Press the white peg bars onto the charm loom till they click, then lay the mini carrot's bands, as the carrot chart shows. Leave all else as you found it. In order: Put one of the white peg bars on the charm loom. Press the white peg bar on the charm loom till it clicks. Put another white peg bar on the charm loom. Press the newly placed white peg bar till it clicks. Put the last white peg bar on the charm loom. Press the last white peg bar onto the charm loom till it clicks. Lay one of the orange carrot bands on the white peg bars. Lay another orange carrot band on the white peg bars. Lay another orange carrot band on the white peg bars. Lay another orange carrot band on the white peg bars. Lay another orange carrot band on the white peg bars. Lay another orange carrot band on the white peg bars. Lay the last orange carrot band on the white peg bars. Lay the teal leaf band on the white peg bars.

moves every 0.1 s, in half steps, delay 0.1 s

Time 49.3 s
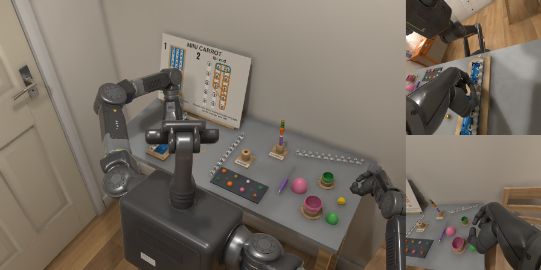C543 R601730434449571550569499572000t518536606i519558607m506543575r490540566l478539560e588720321 L457777549500600505500495600000t518460605i521450606m507456567r490459560l478459554e415709516

Lr500499498l500499498
Li500507498m500499498r500499498
Ll500500499
L496502501t500496499i499503499m500500501r500500501l501501501
L498488501t500503501i499494501m500500506l501503503
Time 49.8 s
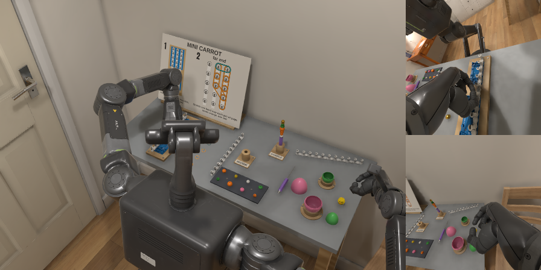C543 R601730435449571549569499572000t518536606i519558607m506543575r490540566l478539560e588720321 L457777549499600505500495600000t518460605i520450606m507456564r490458557l478458551e415709516

L498470501t500508501i498488501m500501506r500501506l501502507
L500456500500498500500t500509501i498489501
L510460493500488500500i499493501m500502504l500500504
L520476487500476500500m500501504r500500502l500500502
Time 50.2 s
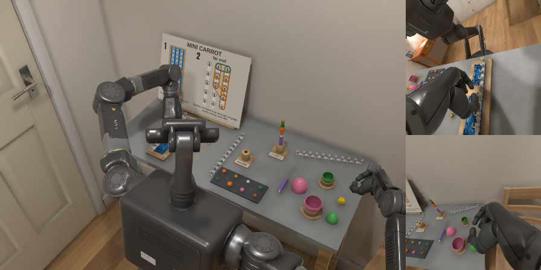C543 R601730435449571549569499572000t518536606i519558607m506543575r490540566l478539560e588720321 L457772550499600505499495600005t517467606i518439607m507457570r490459562l479461558e414707515

L530490483500466500500m500500502r500500502
L532496482499462498500m500499502
L534498481499460498500r500500502
L535498479499458498500
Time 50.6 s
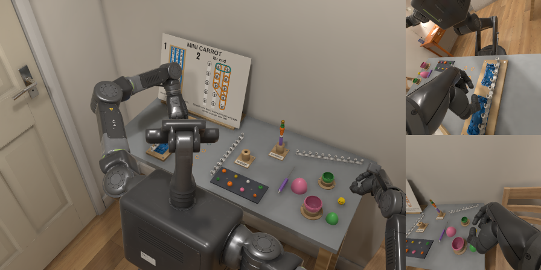C543 R601730435449571549570499572000t518536606i519558607m506543575r490540566l478539560e588720321 L463770546498600504476495597007t517469606i518438608m507457573r490459564l479461559e413706514

L535500479500458500500
L534500481501458498500
L534500481499460498500
L534498481499460498500
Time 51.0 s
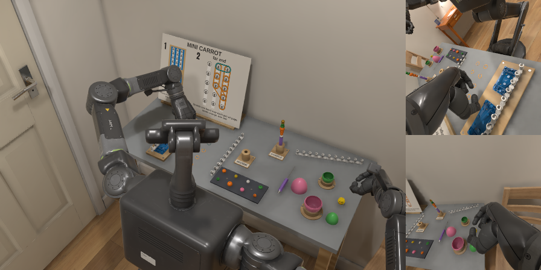C543 R601730435449571549569499572000t518536606i519558607m506543575r490540566l478539560e588720321 L471770543498600504449496586007t517469606i518438608m507457574r490459566l479461559e409705513

L534498481499460498500
L534498481499458498500
L537498479499458498500
L535500479501458498500
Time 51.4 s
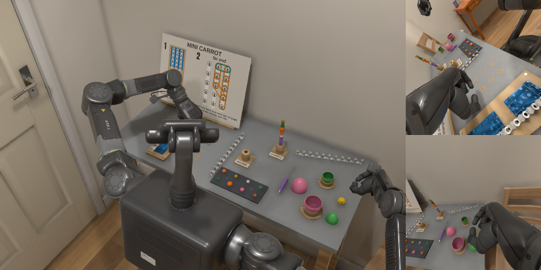C543 R601730435449571549569499572000t518536606i519558607m506543575r490540566l478539560e588720321 L478770539498600502427497569007t517469606i518438608m507457574r490459566l479461559e406705511

L534500481501458498500
L534498481501460498500
L534498481501460498500
L534498481501458498500
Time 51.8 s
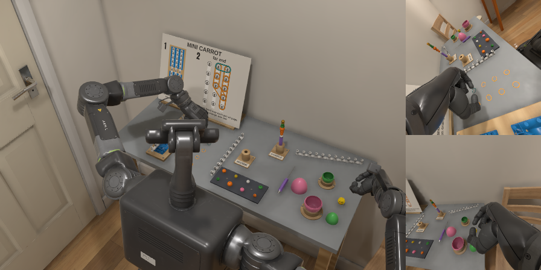C543 R601730435449571549569499572000t518536606i519558607m506543575r490540566l478539560e588720321 L485770535498600501411497545007t517469606i518438608m507457574r490459566l479461559e403703510

L534498481501458498500
L537498479501460498500e507464490
L535500479501460498500
L534500481501458498500
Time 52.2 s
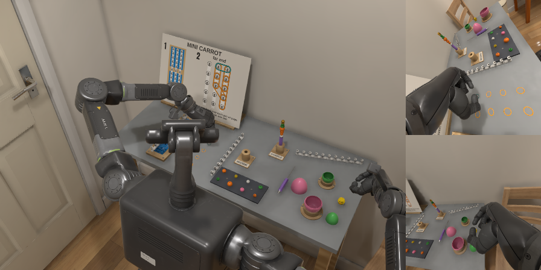C543 R601730435449571549569499572000t518536606i519558607m506543575r490540566l478539560e588720321 L493770531498600501402498518007t517469606i518438608m507457574r490459566l479461559e403698508

L534498481499458498500
L536498481501458498500
L534498481501460498500e557434481
L534500481501460498500e569430476
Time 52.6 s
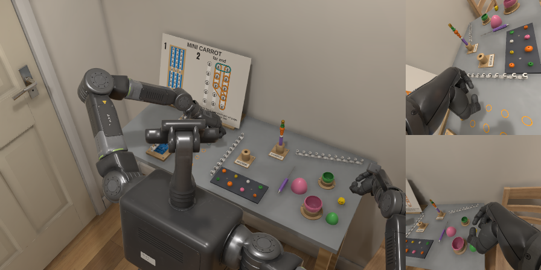C543 R601730435449571549569499572000t518536606i519558607m506543575r490540566l478539560e588720321 L500771528499600500401499490007t517469606i518438608m507457574r490459566l479461559e410687506

L534502481501466498500e573440477
L531504479500472500500e565458483
L531506479498478499500e540490499
L535512479499484498500e527514514
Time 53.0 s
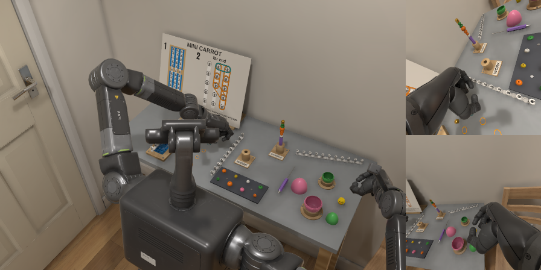C543 R601730435449571549570499572000t518536606i519558607m506543575r490540566l478539560e588720321 L507771524499600500405499468007t517469606i518438608m507457574r490459566l479461559e423675501

L541518480e524530525
L531514486e517524519
Le508512508
hold
